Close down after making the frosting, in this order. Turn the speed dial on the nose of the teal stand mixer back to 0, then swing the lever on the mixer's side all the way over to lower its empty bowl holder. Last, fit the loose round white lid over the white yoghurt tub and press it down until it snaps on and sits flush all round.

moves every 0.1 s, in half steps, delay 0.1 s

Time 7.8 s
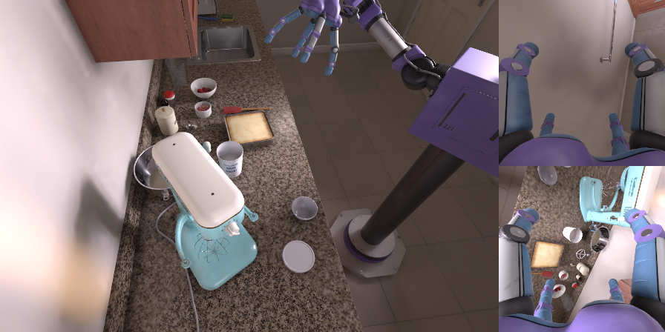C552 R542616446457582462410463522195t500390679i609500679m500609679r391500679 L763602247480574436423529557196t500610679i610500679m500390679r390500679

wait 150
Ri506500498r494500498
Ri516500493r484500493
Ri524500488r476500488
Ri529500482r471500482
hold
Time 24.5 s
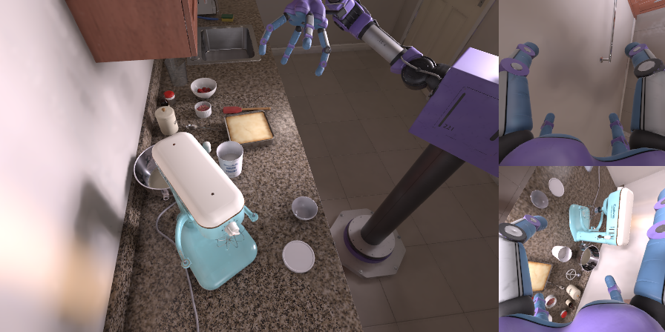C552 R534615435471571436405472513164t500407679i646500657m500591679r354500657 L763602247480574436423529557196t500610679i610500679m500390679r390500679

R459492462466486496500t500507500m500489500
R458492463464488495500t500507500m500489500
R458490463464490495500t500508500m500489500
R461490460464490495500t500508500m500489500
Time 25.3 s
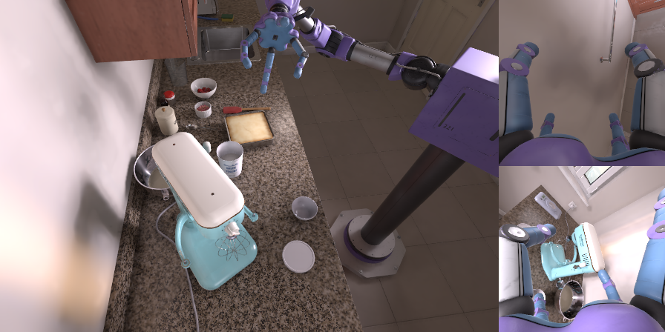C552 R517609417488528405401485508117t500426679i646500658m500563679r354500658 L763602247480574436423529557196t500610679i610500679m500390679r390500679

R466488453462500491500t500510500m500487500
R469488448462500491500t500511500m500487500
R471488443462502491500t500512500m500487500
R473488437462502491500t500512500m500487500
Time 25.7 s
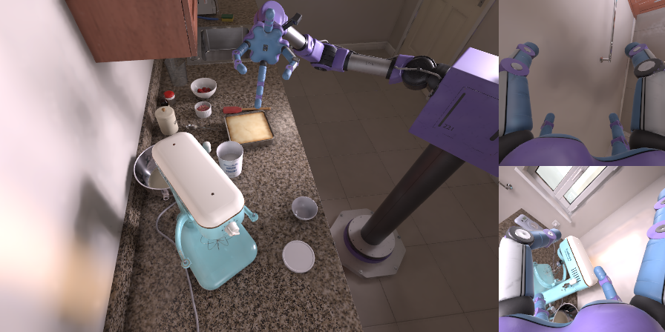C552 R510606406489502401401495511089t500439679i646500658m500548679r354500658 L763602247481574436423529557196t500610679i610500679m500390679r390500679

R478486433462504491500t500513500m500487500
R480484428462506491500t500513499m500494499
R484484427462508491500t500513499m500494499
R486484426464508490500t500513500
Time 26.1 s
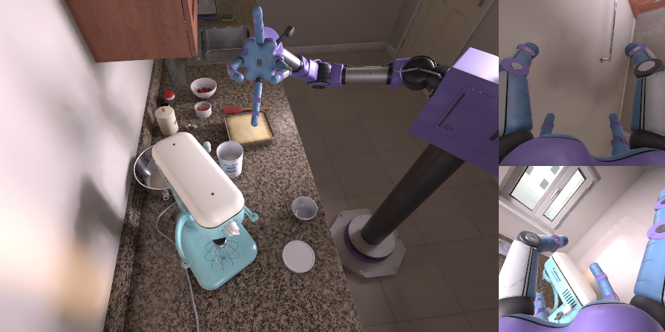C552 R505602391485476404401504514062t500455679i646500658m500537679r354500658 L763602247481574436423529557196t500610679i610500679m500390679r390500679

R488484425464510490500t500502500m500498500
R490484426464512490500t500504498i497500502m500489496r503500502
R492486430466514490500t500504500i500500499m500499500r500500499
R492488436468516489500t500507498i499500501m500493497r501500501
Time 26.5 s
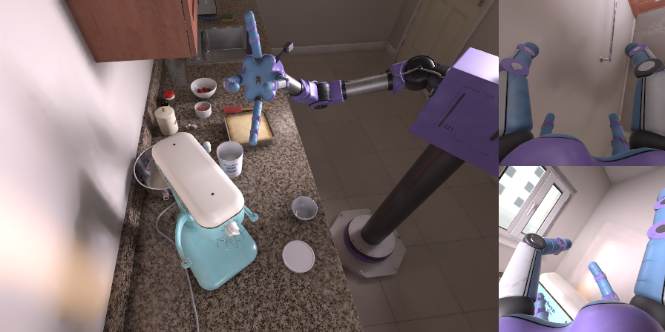C552 R502598376476454415403516519048t500462678i644500659m500530677r356500659 L763602247481574436423529557196t500610679i610500679m500390679r390500679

R494490440468518489500t500512496i496500504m500488494r504500504
R496492446467520487500t500501501i501500499m500504502r499500499
R499496453470518488500t500500501i499500501m500500501r501500501
R500498472482512492500t500495503i503500497m500511505r497500497
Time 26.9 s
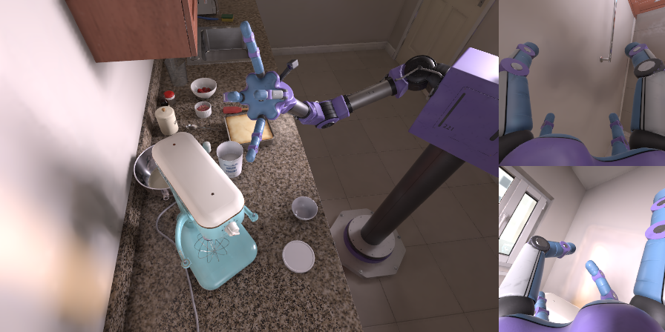C552 R501595366463440429407527525038t500469677i643500660m500527676r357500660 L763602247481574436423529557196t500610679i610500679m500390679r390500679

hold
hold
R500502500i501500499r499500499
hold
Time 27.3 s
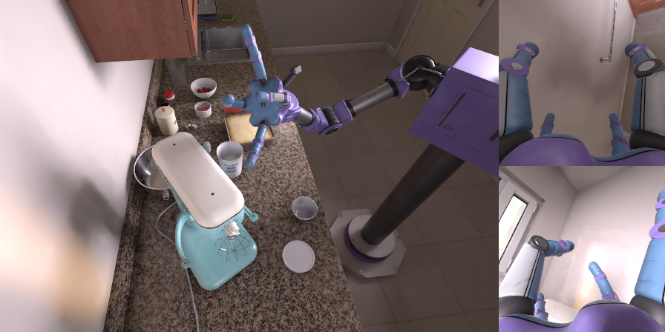C552 R500595364459437434409531527049t500466679i645500658m500534679r355500658 L763602247480574436423529557196t500610679i610500679m500390679r390500679

hold
hold
hold
R498502484487508494500
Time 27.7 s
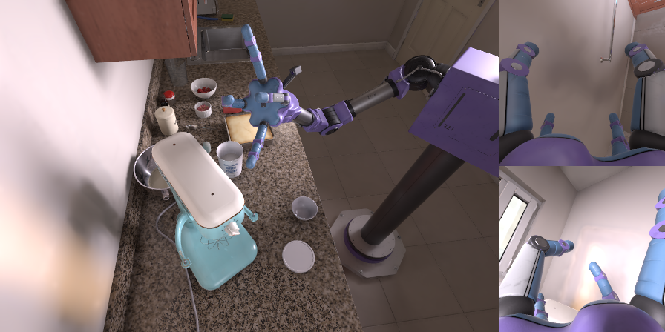C552 R500595364459437433409531527049t500466679i646500657m500535679r354500657 L763602247480574436423529557196t500610679i610500679m500390679r390500679

R498506468476516488500
R502512461473522485500
R505512468473524485500
R506520472474524482500
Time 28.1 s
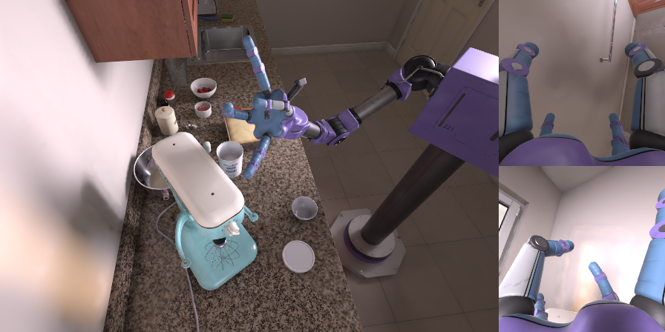C552 R500597358445432452416544532049t500465679i646500657m500535679r354500657 L763602247481574436423529557196t500610679i610500679m500390679r390500679

R511526472474524482500
R515532473474524482500
R518534474476524482500
R523542472476524482500
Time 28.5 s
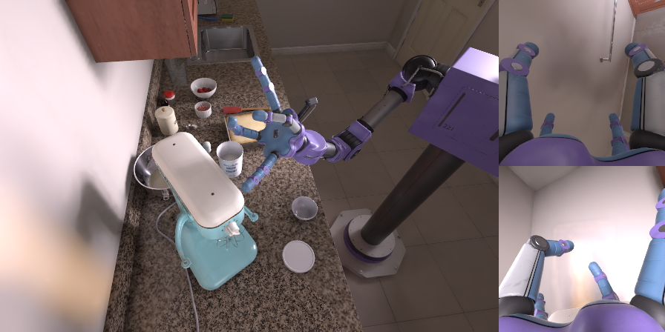C552 R502604354430433475429560536049t500465679i646500657m500535679r354500657 L763602247481574436423529557196t500610679i610500679m500390679r390500679

R530548467475524480500
R540556459477522479500
R547562451477522479500
R552566441476518482500
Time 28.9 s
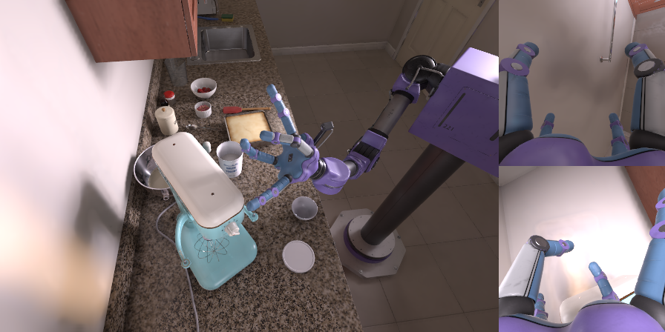C552 R509616346419441498444576535049t500465679i646500657m500535679r354500657 L763602247481574436423529557196t500610679i610500679m500390679r390500679

R552564430476512484500
R549562423478506487500
R541562419479498489500
R525564415477490492500
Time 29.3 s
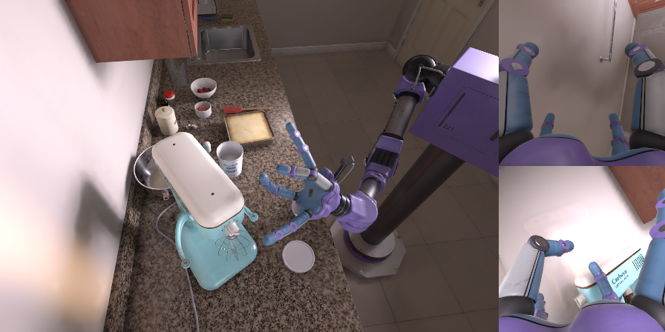C552 R519630331414450511453585523049t500465679i646500657m500535679r354500657 L763602247481574436423529557196t500610679i610500679m500390679r390500679

R510564416477484492500
R493568423475480491500
R478570433474476489500
R464568447476476488500
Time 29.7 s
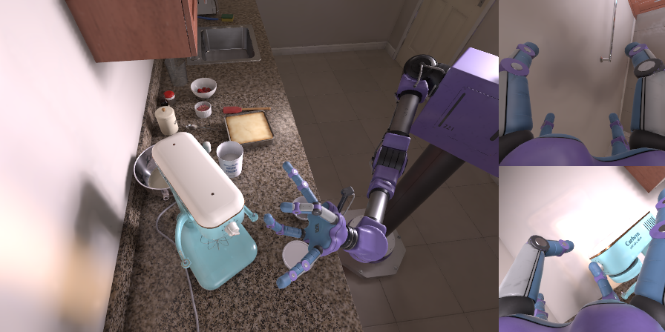C552 R519642316411456508456590503049t500465679i646500657m500535679r354500657 L763602247481574436423529557196t500610679i610500679m500390679r390500679

R459564462476480488500
R463554476480484487500
R469542486484488487500
R476532492487490490500
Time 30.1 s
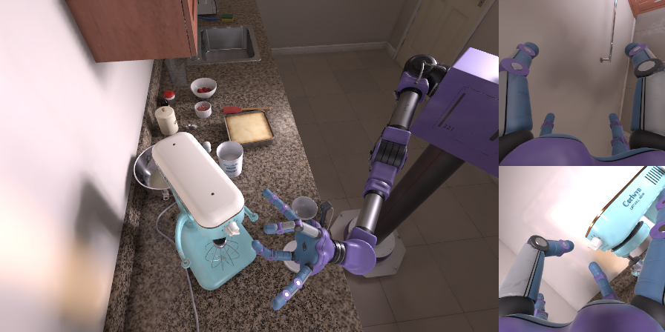C552 R511655309407464503464592483049t500465679i646500657m500535679r354500657 L763602247480574436423529557196t500610679i610500679m500390679r390500679

R481524495491492493500
R488514498
hold
hold
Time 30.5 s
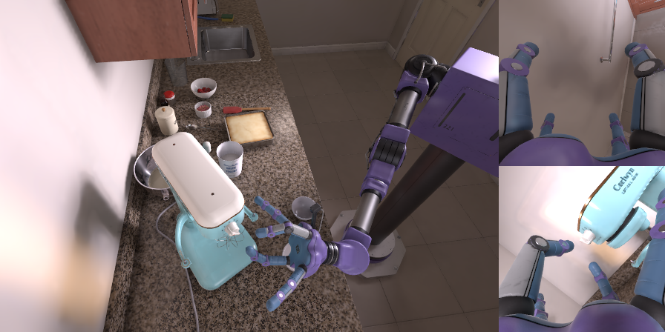C552 R508659308406467501468592476049t500465679i646500657m500535679r354500657 L763602247480574436423529557196t500610679i610500679m500390679r390500679

hold
hold
hold
hold
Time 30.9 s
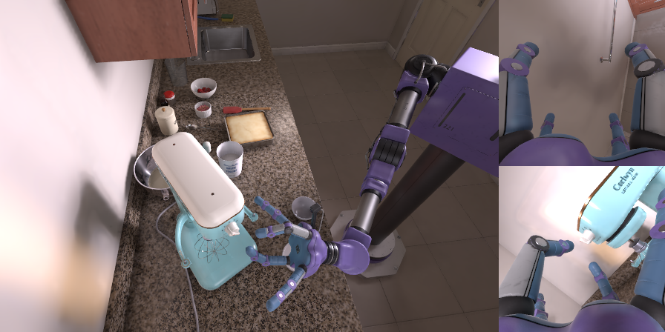C552 R508659308405467501468592476049t500465679i646500657m500535679r354500657 L763602247480574436423529557196t500610679i610500679m500390679r390500679

hold
hold
hold
hold
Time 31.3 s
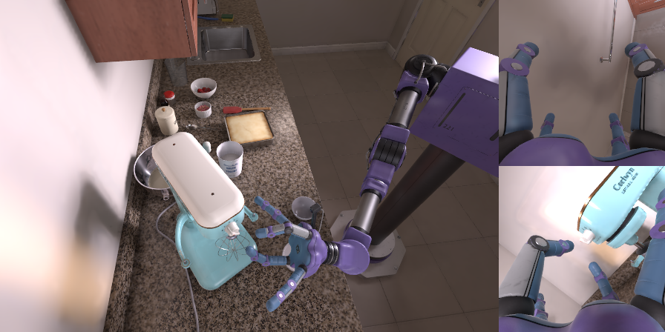C552 R508659308405467501468592476049t500465679i646500657m500535679r354500657 L763602247480574436423529557196t500610679i610500679m500390679r390500679

hold
hold
hold
hold
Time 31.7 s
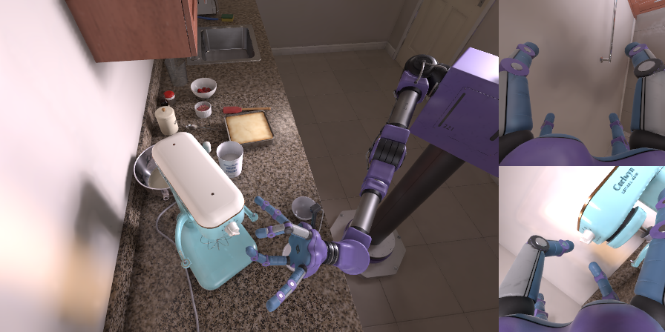C552 R508659308405467501468592476049t500465679i646500657m500535679r354500657 L763602247480574436423529557196t500610679i610500679m500390679r390500679

hold
hold
hold
hold
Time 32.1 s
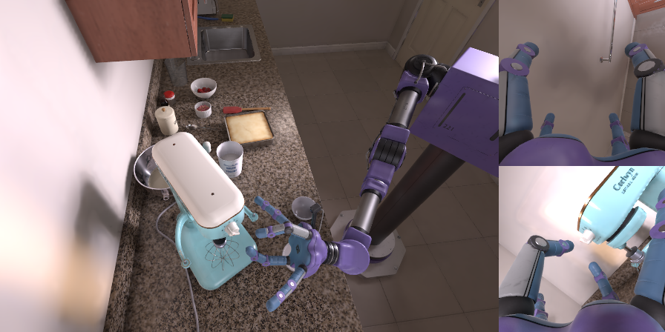C552 R508659308405467501468592476049t500465679i646500657m500535679r354500657 L763602247480574436423529557196t500610679i610500679m500390679r390500679

hold
hold
hold
hold
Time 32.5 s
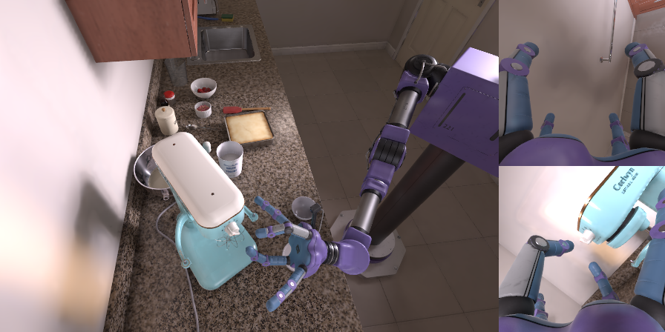C552 R508659308405467501468592476049t500465679i646500657m500535679r354500657 L763602247480574436423529557196t500610679i610500679m500390679r390500679

hold
hold
hold
hold
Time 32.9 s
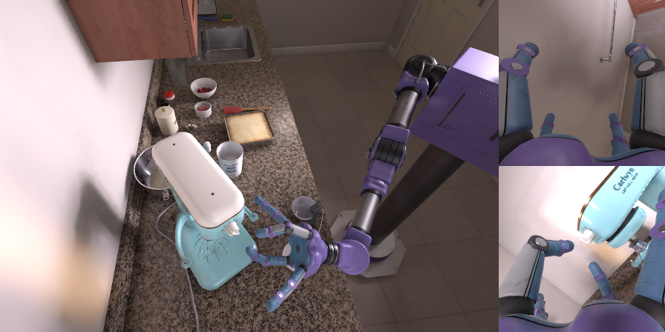C552 R508659308405467501468592476049t500465679i646500657m500535679r354500657 L763602247480574436423529557196t500610679i610500679m500390679r390500679

hold
hold
hold
hold
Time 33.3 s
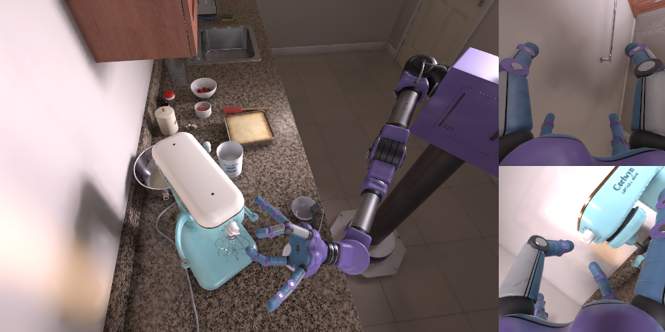C552 R508659308405467501468592476049t500465679i646500657m500535679r354500657 L763602247480574436423529557196t500610679i610500679m500390679r390500679

hold
hold
hold
hold
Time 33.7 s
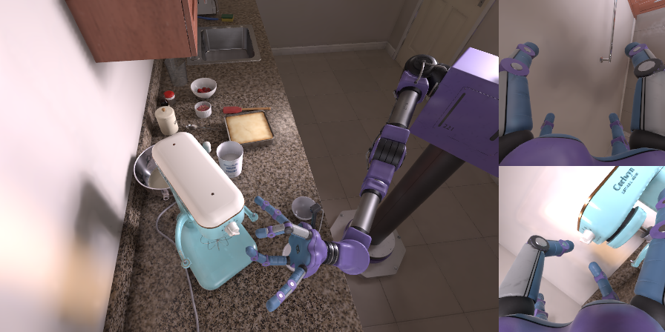C552 R508659308405467501468592476049t500465679i646500657m500535679r354500657 L763602247480574436423529557196t500610679i610500679m500390679r390500679

hold
hold
hold
hold
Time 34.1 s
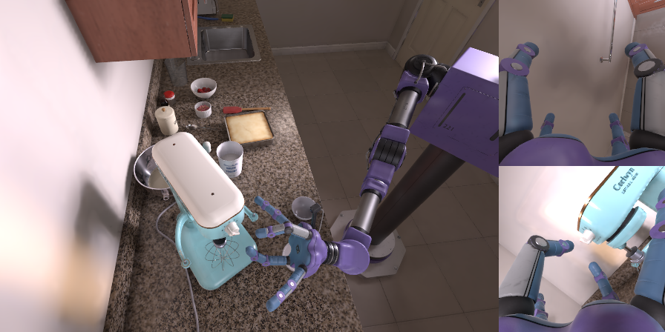C552 R508659308405467501468592476049t500465679i646500657m500535679r354500657 L763602247480574436423529557196t500610679i610500679m500390679r390500679

hold
hold
hold
hold
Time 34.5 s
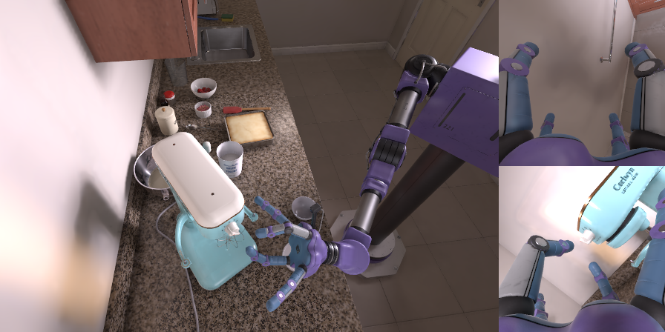C552 R508659308405467501468592476049t500465679i646500657m500535679r354500657 L763602247480574436423529557196t500610679i610500679m500390679r390500679

hold
hold
hold
hold
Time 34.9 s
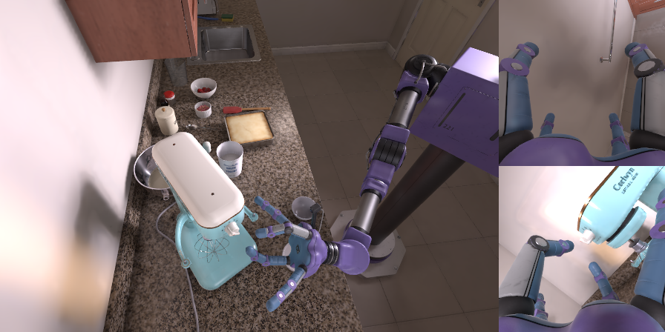C552 R508659308405467501468592476049t500465679i646500657m500535679r354500657 L763602247480574436423529557196t500610679i610500679m500390679r390500679

hold
hold
R476490505t500502500i500500501m500497499r500500501
R453482512499500498500t500505498i496500504m500492497r504500504
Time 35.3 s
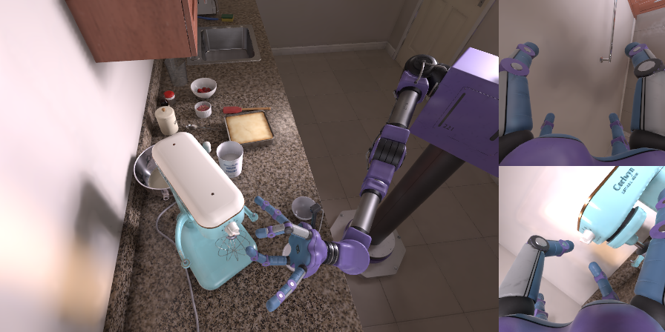C552 R507659308405467501468592476049t500465679i646500657m500535679r354500657 L763602247480574436423529557196t500610679i610500679m500390679r390500679

R448480516t500502500i499500501m500496499r501500501
R460488513t500505498i496500504m500493497r504500504
R472492511t500500501i501500499m500501500r499500499
R478496511499500498500t500498501i502500498m500504502r498500498
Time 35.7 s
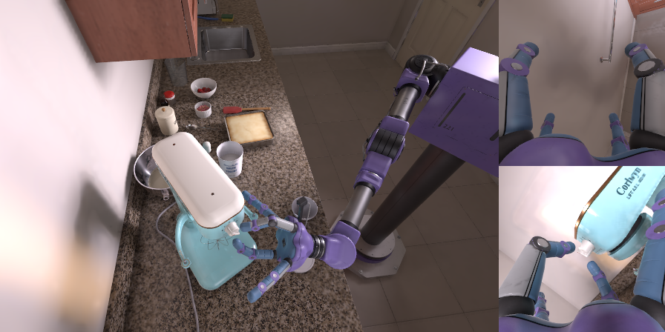C552 R497655312405468501468592476037t500470677i643500660m500528676r357500660 L763602247480574436423529557196t500610679i610500679m500390679r390500679

R484500508
R488498507499500498500
hold
hold
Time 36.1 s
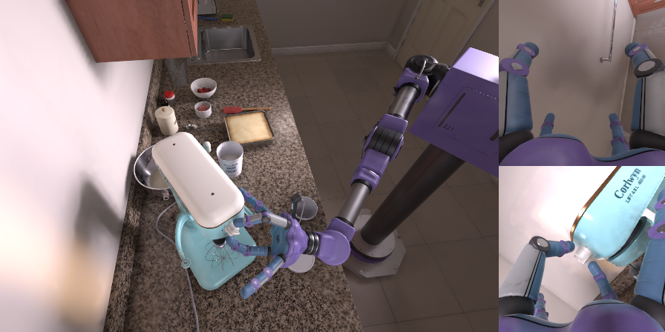C552 R495655313405469501469592476045t500467679i646500658m500533679r354500658 L763602247480574436423529557196t500610679i610500679m500390679r390500679

hold
hold
hold
Rt500508500m500491500
